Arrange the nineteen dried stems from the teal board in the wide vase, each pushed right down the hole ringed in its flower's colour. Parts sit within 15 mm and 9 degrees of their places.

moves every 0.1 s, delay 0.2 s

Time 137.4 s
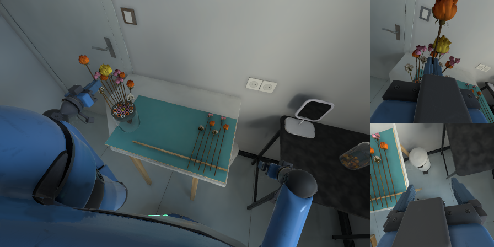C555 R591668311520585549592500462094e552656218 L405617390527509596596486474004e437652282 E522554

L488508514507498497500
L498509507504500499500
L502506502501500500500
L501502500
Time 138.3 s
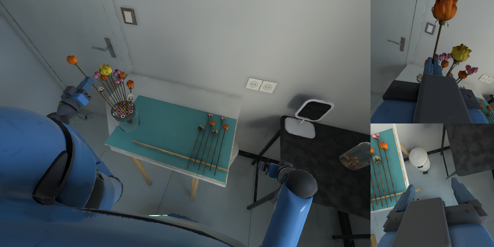C555 R591668311521585549592500462094e552656218 L395619397524493597596485475004e433650286 E522554

L503513500
L504520501
L505527501
L506533501
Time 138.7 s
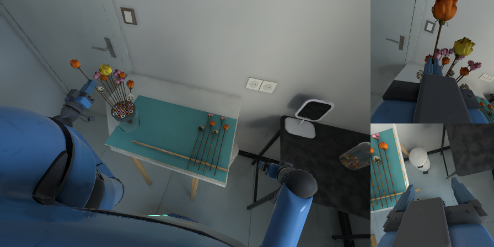C555 R591668311521585549592500462094e552656218 L396624397525492596595485474004e434651285 E522554

L506536501
L506537501
L506536501
L506531501
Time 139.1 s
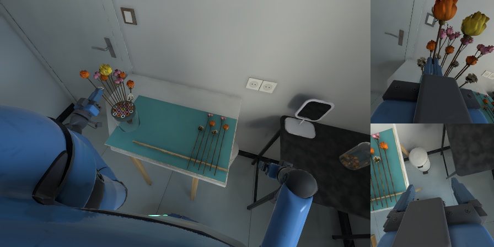C555 R591668311521585549592500462094e552656218 L399639398525492596595485474004e437652282 E522554

L505525500
L503517500
L502510500
L501505500
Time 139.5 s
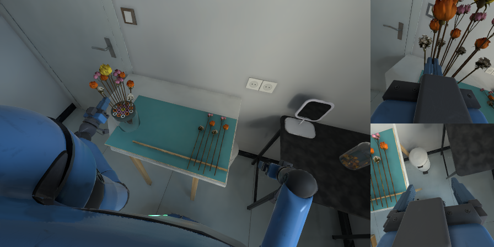C555 R591668311521585549592500462094e552656218 L401653398525492596595485474004e439653281 E522554

hold
L500502500499500500500
hold
hold
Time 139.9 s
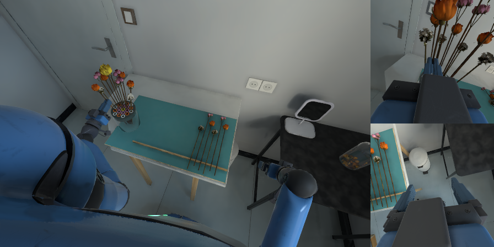C555 R591668312521585549592500462094e552656218 L401655399525491596595485474004e439653282 E522554

L500500500500500500500
L500500500
hold
hold
L500500500500500500510
L500500500500500500509
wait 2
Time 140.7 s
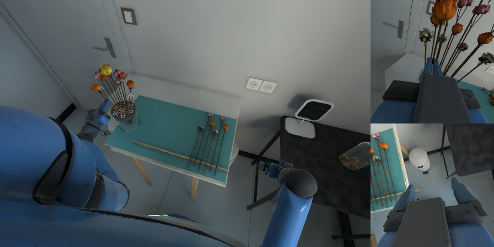C555 R591668311521585549592500462094e552656218 L401655399525492596595485474004e439653281 E522554

L500500500500500500505
L498501492499500500500
L498503483498500500500
L509506479494501502500
